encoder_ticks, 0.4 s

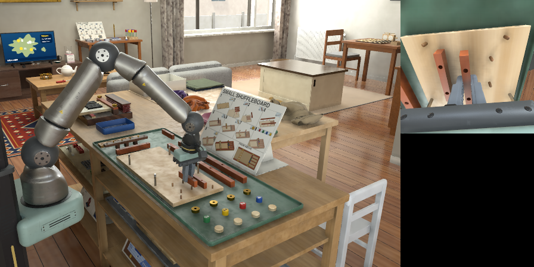R joints 23 33 -26 104 27 53 43, 420 -315 59, 5 15 -99, -96 29 0, 12. Torso joints 407. Base. Camera -559 -1156 693, 73 59 -34, 63 -78 0
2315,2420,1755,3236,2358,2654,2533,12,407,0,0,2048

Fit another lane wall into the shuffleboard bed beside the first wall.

2317,2427,1758,3244,2366,2639,2531,0,407,0,0,2048
